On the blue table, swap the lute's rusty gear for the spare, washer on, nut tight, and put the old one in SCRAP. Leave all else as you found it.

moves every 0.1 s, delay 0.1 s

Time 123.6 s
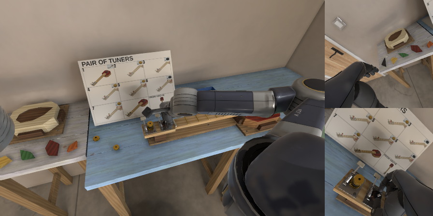C543 R505618356500600500473500596006t518531607i519562608m506544568r490540560l479539555e591559322 L366574263500600500552500415096t515512623i521394624m504394625r487393622l472396602e435535283

R500491499m500500497r500501497l500501498
R499481498
R497471497e496482502
R492466496i501492496m500501498r499501499l500501499e493478505
R476476492e475485519
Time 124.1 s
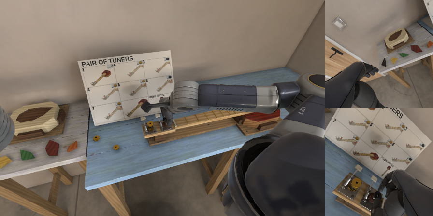C543 R504608355500600500473500596006t518531607i519561608m506544564r490541557l479540552e589552323 L366574263500600500552500415096t515512623i521394624m504394625r487393622l472396602e435535283

R458490488e457491532
R450497486r500502499l500501499e447494534
R450500485e444497529
R451503484e444500524
R453508484e443502518
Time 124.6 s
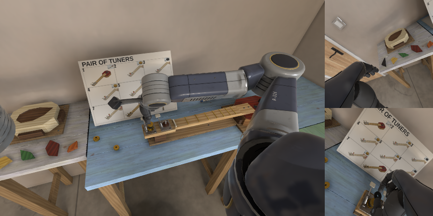C543 R480604349500600500473500596007t518531607i519561608m506545563r490543556l478542551e562549339 L366574263500600500552500415096t515512623i521394624m504394625r487393622l472396602e436535283

R460521487
R470534491
R483544494e475525504
R494549497e487525503
R499547499e493526500
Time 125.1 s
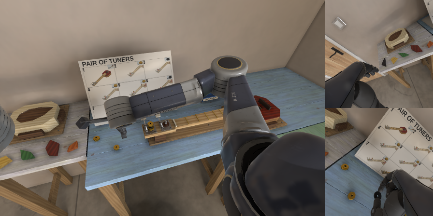C543 R463621344500600500473500596007t518531607i519561608m506545563r490543556l478542551e544558343 L366574263500600500552500415096t515512623i521394624m504394625r487393622l472396602e436535283

R501541499e495523499
R501530499t500507497i501492497
R500518499t500503499
R501512499t499498503i498505503m500499511r500497510l501497509
R501506499
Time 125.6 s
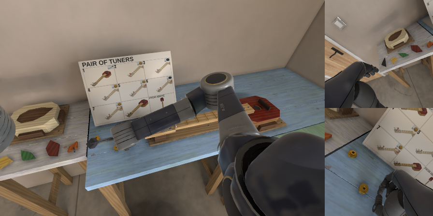C543 R463640344500600500473500596000t518539604i520553605m506544563r490543556l478542551e542569343 L366575263500600500552500415096t515512623i521394624m504394625r487393622l472396602e436535283

Ri499505502m500500509
Rm500500502
Rt500499500m500500501r500500501
hold
R501500499
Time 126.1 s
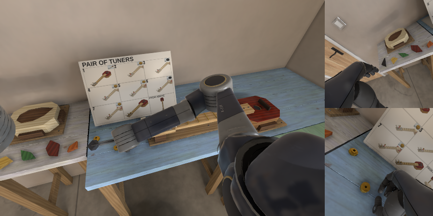C543 R463641344500600500473500596001t517535606i518559608m506543574r490540566l479539560e542569343 L366575263500600500552500415096t515512623i521394624m504394625r487393622l472396602e436535283

hold
hold
hold
hold
hold
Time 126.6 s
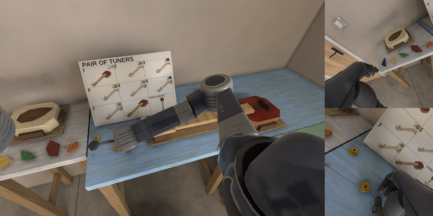C543 R463641344500600500473500596001t517535606i518559608m506543574r490540566l479539560e542569343 L366575263500600500552500415096t515512623i521394624m504394625r487393622l472396602e436535283

hold
hold
hold
hold
hold
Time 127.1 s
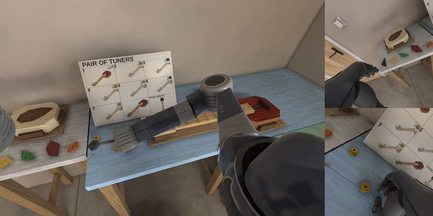C543 R463641344500600500473500596001t517535606i518559608m506543574r490540566l479539560e542569343 L366575263500600500552500415096t515512623i521394624m504394625r487393622l472396602e436535283

hold
hold
R500490499
R500481499
R501476499
